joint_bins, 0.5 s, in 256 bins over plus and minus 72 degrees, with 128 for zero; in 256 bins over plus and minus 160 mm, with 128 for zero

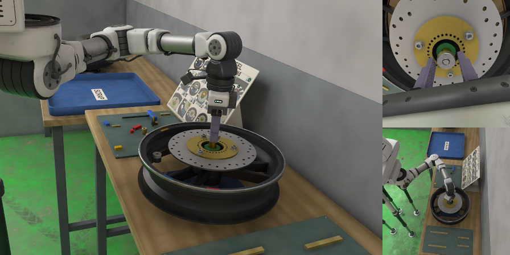R joints -52 90 81 119 85 98 140, 660 -48 158, 0 0 -100, 46 89 0, 43. Torso joints 647. Base. Camera 249 -801 541, 38 83 -40, 92 -38 8

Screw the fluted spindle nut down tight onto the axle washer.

128 132 130 128 125 125 29 99 127 128 128 128
